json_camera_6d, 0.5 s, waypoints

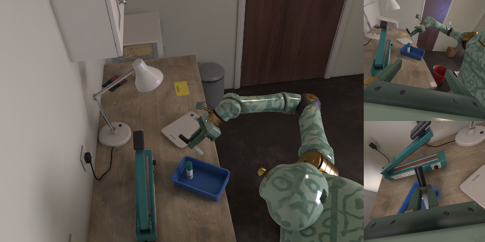R 35 85 1358, -68 67 29, -19 -54 82, 15. L 17 369 986, 32 -49 81, 95 15 -29, 110. Camera 1173, -6 -70 -71
{"right": {"position": [0.035, 0.085, 1.358], "rotation": [-0.707, -0.506, -0.494, -0.186, -0.541, 0.820], "gripper": 0.015}, "left": {"position": [0.017, 0.369, 0.986], "rotation": [-0.024, -0.856, -0.516, 0.946, 0.147, -0.288], "gripper": 0.110}}

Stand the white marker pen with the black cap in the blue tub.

{"right": {"position": [0.100, 0.122, 1.320], "rotation": [-0.225, -0.658, -0.719, -0.496, -0.558, 0.665], "gripper": 0.010}, "left": {"position": [0.017, 0.370, 0.986], "rotation": [-0.024, -0.857, -0.515, 0.946, 0.147, -0.288], "gripper": 0.110}}
